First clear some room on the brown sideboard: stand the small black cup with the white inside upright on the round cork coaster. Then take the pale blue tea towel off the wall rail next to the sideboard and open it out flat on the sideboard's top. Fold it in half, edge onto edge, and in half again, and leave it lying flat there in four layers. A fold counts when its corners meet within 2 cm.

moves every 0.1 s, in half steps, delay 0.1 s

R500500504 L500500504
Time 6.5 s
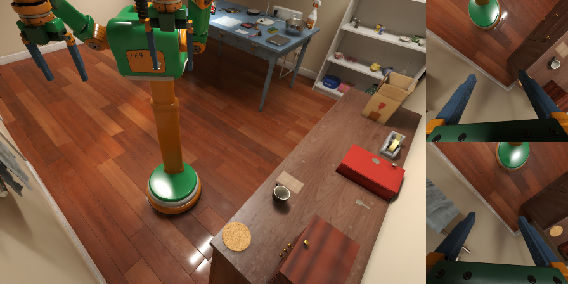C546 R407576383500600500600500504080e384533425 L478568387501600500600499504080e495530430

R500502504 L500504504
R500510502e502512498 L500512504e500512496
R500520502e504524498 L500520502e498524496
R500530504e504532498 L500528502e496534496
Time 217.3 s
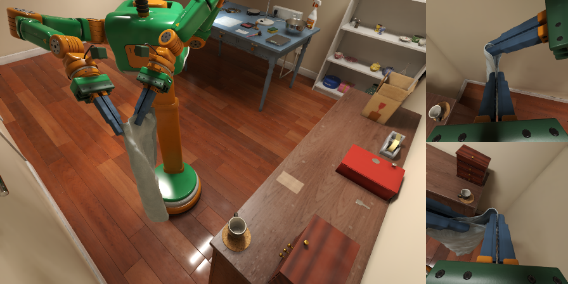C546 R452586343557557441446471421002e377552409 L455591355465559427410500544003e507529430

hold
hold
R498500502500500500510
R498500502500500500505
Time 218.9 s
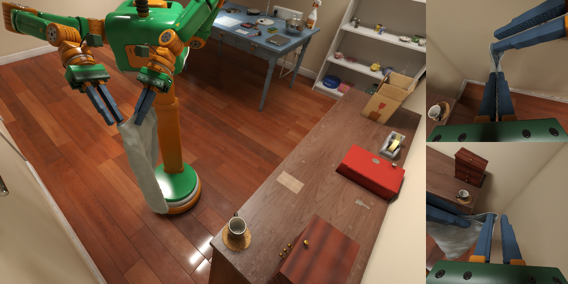C546 R449580346556554437446467423013e374549412 L455591356465559427410500544003e508529430

R478472522486502502504
R466484520484502504500
R454502517484502504505
R446516515482502504500
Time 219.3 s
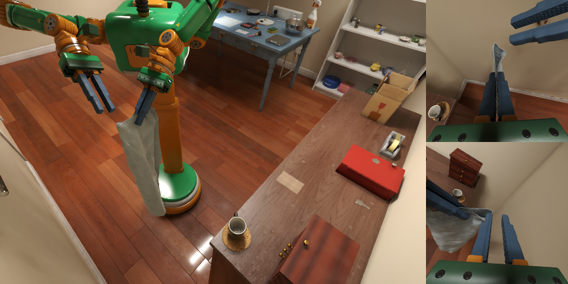C546 R443576350554548431445457428022e367548417 L455591356465559428410500544003e508529430

R440524513482502504505
R438526513480502504500
R440528515480502506503
R450524513486502506500
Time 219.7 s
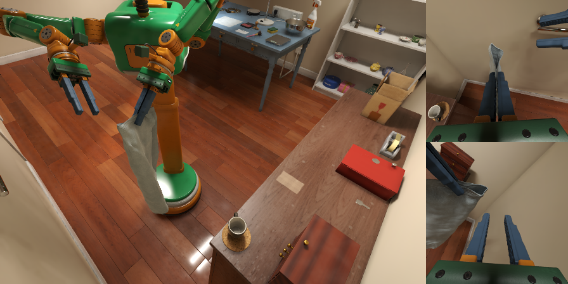C546 R429581353552538423446445436030e356556424 L455591355465559428410500544003e508529430

R464518508490502504500
R480510506494502502500
hold
hold
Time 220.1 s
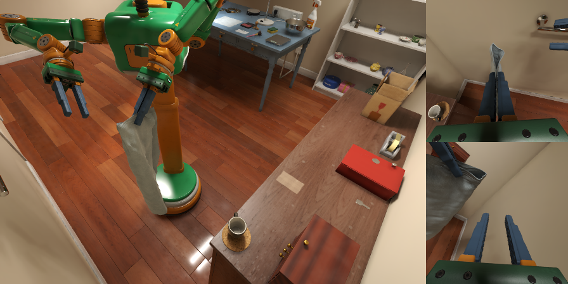C546 R422584354550534420446440441030e350562431 L455591356465559427410500544003e507529430

hold
hold
hold
hold
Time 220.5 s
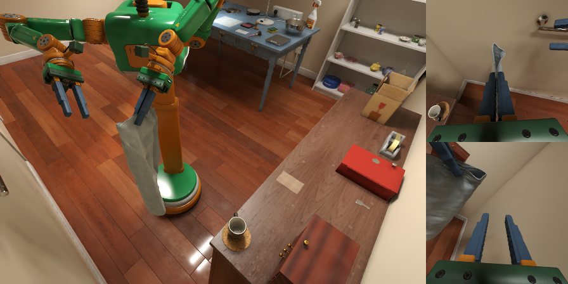C546 R422584354550534420446440441030e350562431 L455591355465559427410500544003e507529430

hold
hold
hold
hold
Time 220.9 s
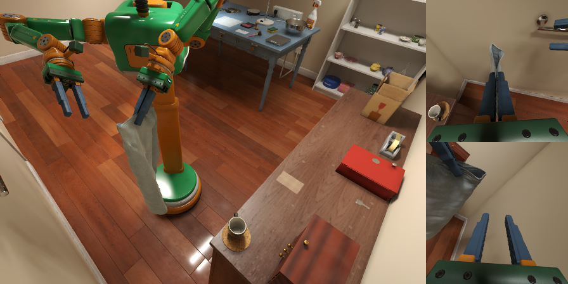C546 R422584354550534420446440441030e350562431 L455591356465559427410500544003e507529430

hold
hold
hold
hold
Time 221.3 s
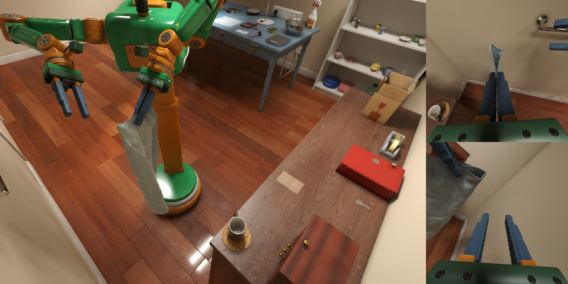C546 R422584354550534420446440441030e350562431 L455591356465559427410500544003e507529430

hold
hold
hold
hold
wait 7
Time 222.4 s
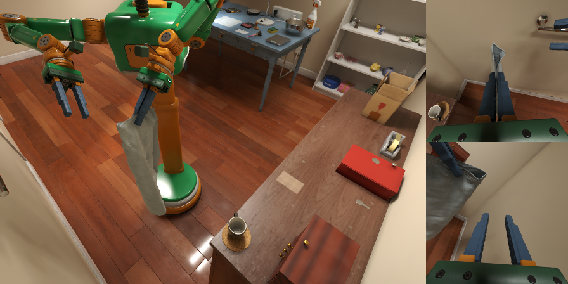C546 R422584354550534420446440441030e350562431 L455591356465559427410500544003e507529430

hold
hold
hold
L506498502500498502500
L512494504498496502500
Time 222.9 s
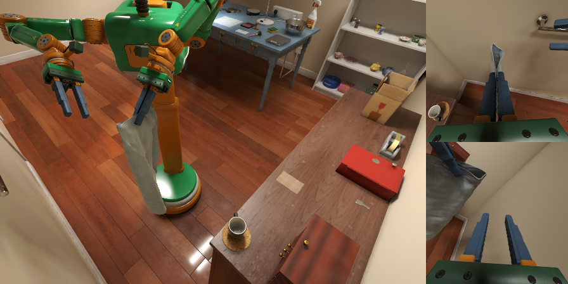C546 R422584354550534420446440441030e350562431 L455591356465559427410500544003e507529430

L520490504498492500500e516504504
L528488504498488500500e520506506
L538484506496484500500e524506510
R502502502498498498500 L546478505496480500500e528506514
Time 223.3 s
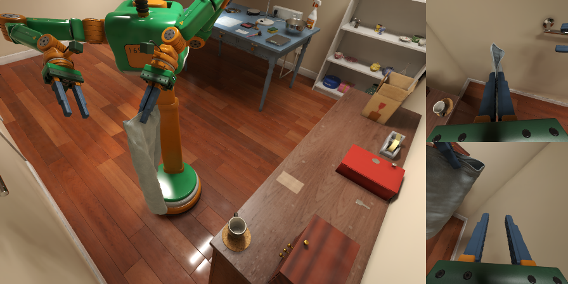C546 R422584354550534420446440441030e350562431 L460589356470558424407500537003e511530431

R504506504498496494500 L552476505496478500500e532510516
R506510504500496490500 L556476505496476500500e534514514
R508514504500494484500 L558474505494474500500e534518512
R510520506500490478500 L558474505494474500500e532520512
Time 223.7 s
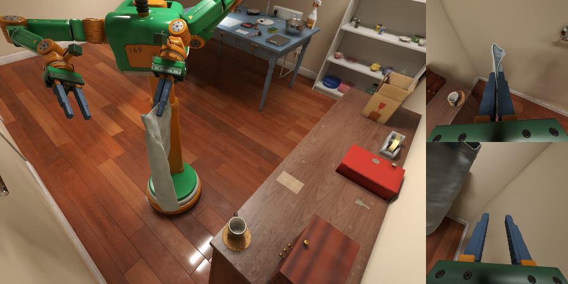C546 R423585354554530422445443440030e350564432 L471584357482555418402500521003e519532435

R512524508498488474500 L558474505494474500500e530522510
R512526508498488470500 L558474505496474500500e528522508
R512524510498488472500 L554476505496476500500e522520504
R512522510498488476500 L550478505496478500500e518518502
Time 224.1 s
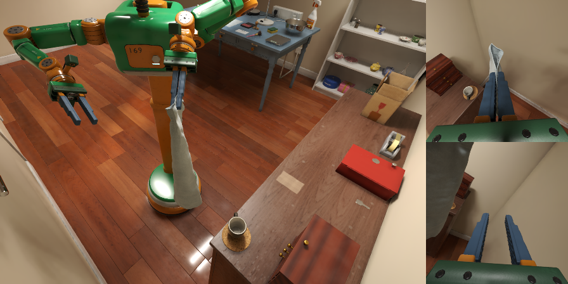C546 R426591355566517427439454435030e348573433 L484578358498552415400500503003e526537438

R510522508500490480500 L550478505496478500500e516518500
R506520508500492482500 L554480503496476500500e514520498
R504516506500494486500 L558480503496474498500e510516498
R502512504500496490500 L560480505496474498500e506510500
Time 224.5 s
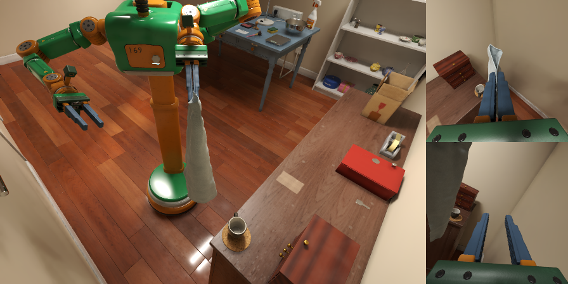C546 R428595357573506432439463430030e349585435 L496574359512550414401499486003e531542439

L558482505498474498500e506508500
L558484503498474498500e504506498
R500500502 L558484503498474498500
L560482505498474498500
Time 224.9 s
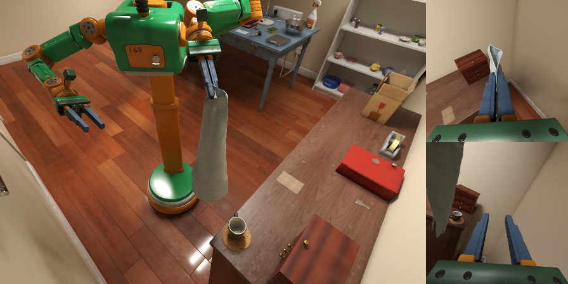C546 R428596357574504433438465429030e350590436 L509570359528549417405500467003e532544439

L558484505498474498500
R500500504 L556484503498476498500
L554486497498478498500
L554488493498480498500
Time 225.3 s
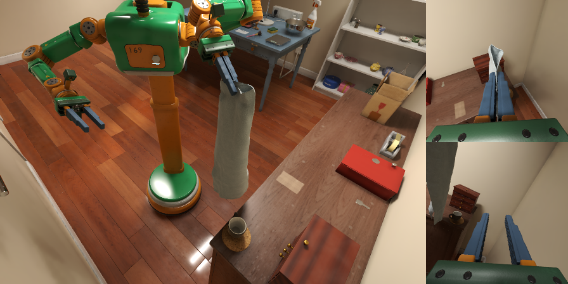C546 R428596357574504433438465429030e351590436 L521566359543548424413500451003e533544440

L552492487498482498500
L552496481498486498500
L550498475496490498500
L548500469496492500500
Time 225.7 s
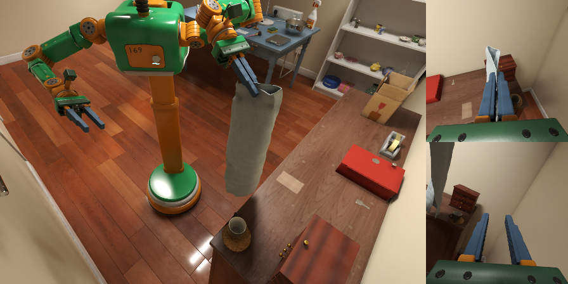C546 R428596357574504433438465429030e351590436 L533565355553547429420500440003e533545438

L546500465498494498500
L546500465498494498500
L546502465498494498500
L546502465498496498500
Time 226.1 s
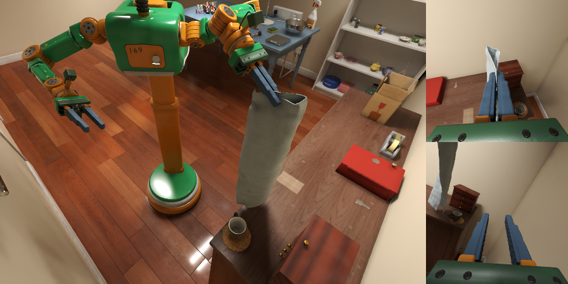C546 R428596357574504433438465429030e351590436 L544565347557547432423500436003e532546435

L546502465498496498500
L546502465498494498500
L544502467498494498500
L540500470496496498500
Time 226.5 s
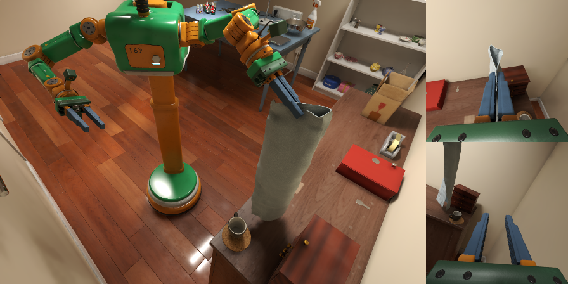C546 R428596357574504433438465429030e350590437 L555566339560547435426500432003e529548429

L534500474496496498500
L526500480498496498500
L518498486
L510498492
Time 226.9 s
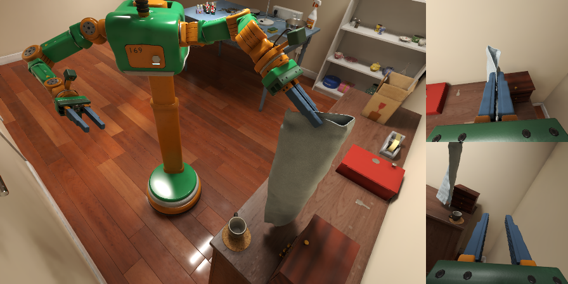C546 R428596357574504433438465429030e350590437 L562567334562546436429500430003e524550423

L504498498
hold
hold
L498500502
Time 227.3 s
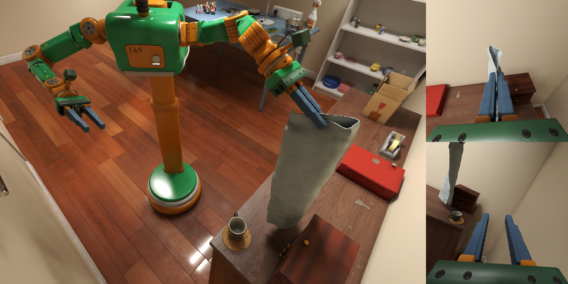C546 R428596357574504433438465429030e350590437 L563567332562545436428500430003e523550421

hold
R498500502
R496500502
hold
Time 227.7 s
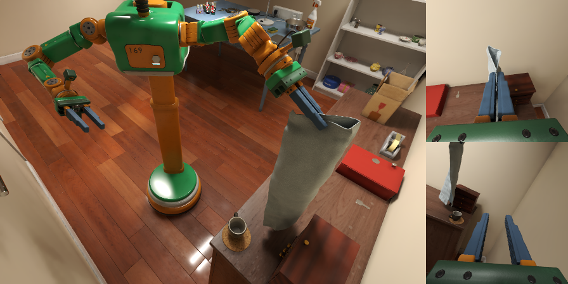C546 R428596357574504433438465429030e350590437 L563567332562545436428500430003e523550421

R498500504
hold
hold
hold
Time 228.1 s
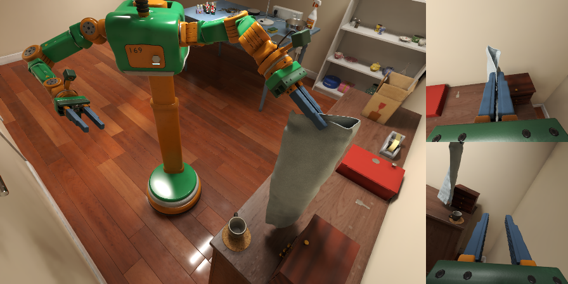C546 R428596357574504433438465429030e350590437 L563567332562545436428500430003e523550421

E505500
E525500
E557500
E590500
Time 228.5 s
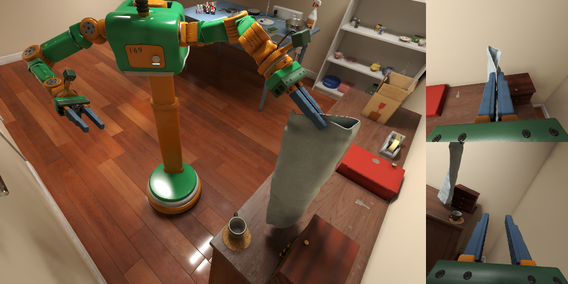C546 R428597357574504433438465429030e350590437 L563567332562545436428500430003e523550421

E615500
E625500
E619500
E597500
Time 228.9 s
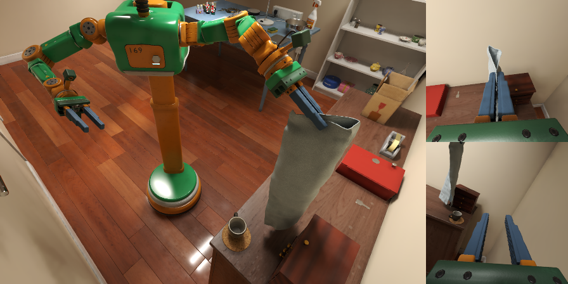C546 R428596357574504433438465429030e350590437 L563567332562545436428500430003e523550421

E563500
hold
hold
hold
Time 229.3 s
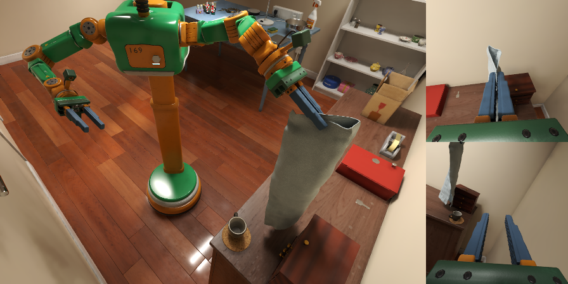C546 R428596357574504433438465429030e350590437 L563567332562545436428500430003e523550421

hold
hold
hold
hold
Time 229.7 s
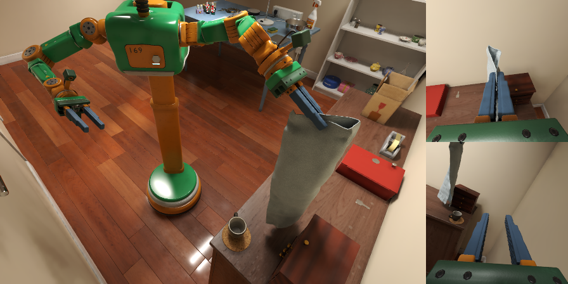C546 R428596357574504433438465429030e350590437 L563567332562545436428500430003e523550421

L497500506
L497502506501500501500
L497506506504500504500
L494510505505500506500
L493512507508502506500
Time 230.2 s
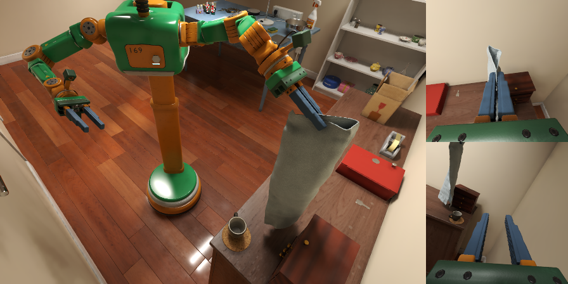C546 R428596357574504433438465429030e350590437 L563568332561547437428500430003e522550421

L493514507510502507500
L493514507510502510500
L493514507508502509500
L493516507510502507500
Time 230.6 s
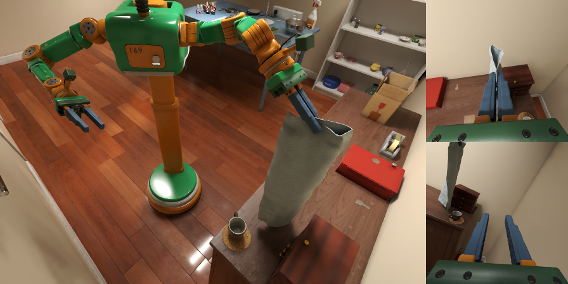C546 R428596357574504433438465429030e350590437 L562571333557555439427500431003e520551419

L493514507510502507500
L491512505508502506500
L493510507505502506500
L494508508504502504500
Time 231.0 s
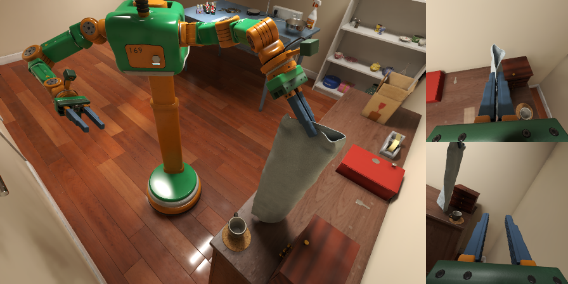C546 R428597357574504433438465429030e350590437 L561574333552563442426500433003e515552415

L495504510503500503500e476506486
L497502508e481506488
hold
hold
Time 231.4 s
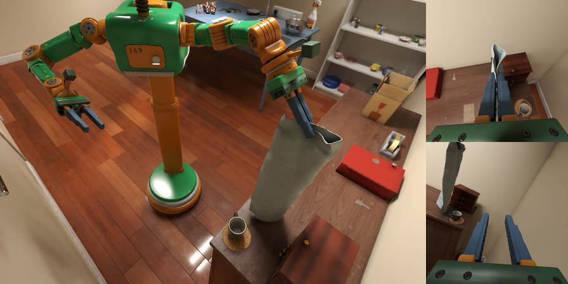C546 R428597357574504433438465429030e350590437 L560575334550566443425500433003e511553413

hold
hold
hold
hold
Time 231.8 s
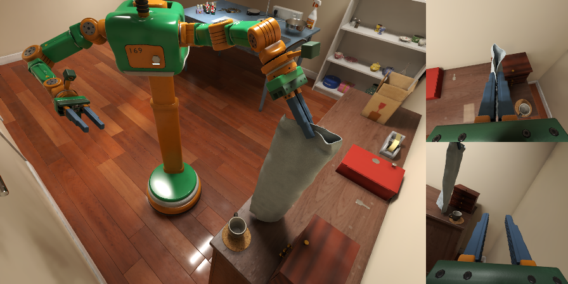C546 R428596357574504433438465429030e350590437 L560575333550565444425500433003e511553412

Le506498503
hold
hold
hold
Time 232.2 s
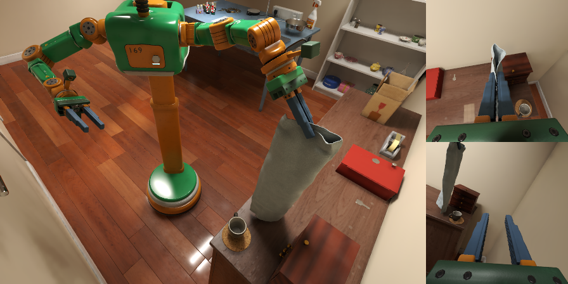C546 R428596357574504433438465429030e350590437 L560575333550565444425500433003e512553413

hold
hold
hold
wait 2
L498502507500502500500
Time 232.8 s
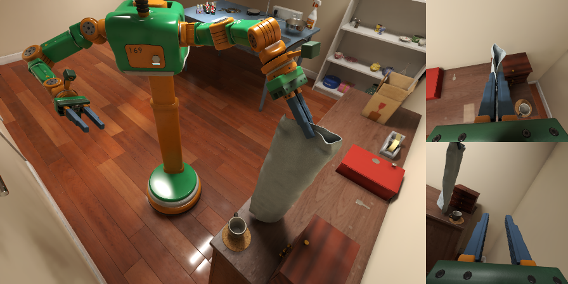C546 R428596357574504433438465429030e350590437 L560575333550565444425500433003e512553413

L498502507500506500500
L498504507500510500500
L500504508501512501500
L501506507501516501500
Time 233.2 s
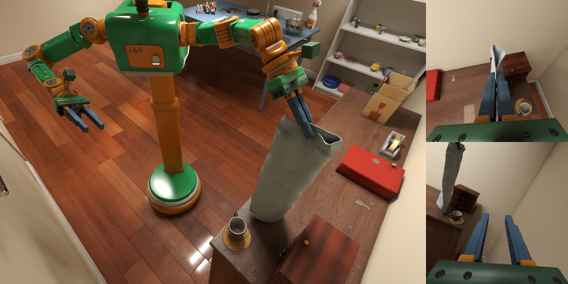C546 R427597357574504433438465429030e350590437 L560576334548566442423500437003e517552416

L500506506500518500500
L503506506500516500500
L504508507501516501500
L504512510501512501500
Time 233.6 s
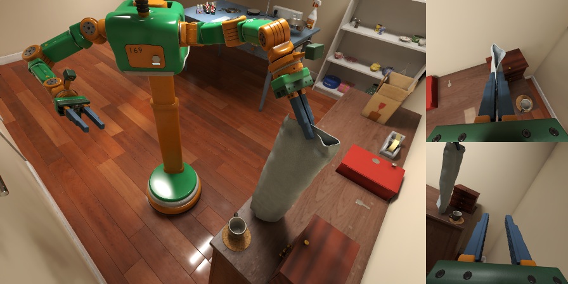C546 R428596357574504433438465429030e350590437 L561577334540566437415500447003e521553419

L505516511500508500500
L509522516
L512528522500500500500
L513530523500496500500
